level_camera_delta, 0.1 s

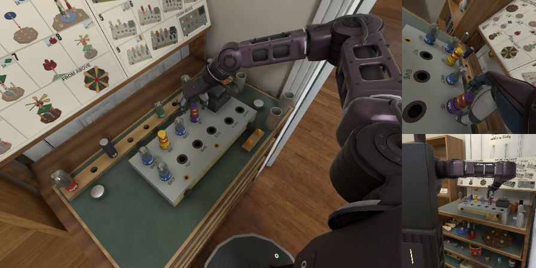R -26 502 442, -5 100 2, -98 -5 -17, 50, tips 13 8 105, 20 71 105, 5 71 106, -8 33 55, -18 33 50. Base. Camera 614, -1 83 56, 100 1 0

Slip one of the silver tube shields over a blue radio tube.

R500498500500500500501t500500500i500500500m500500500r500500500l500500501 B500500500
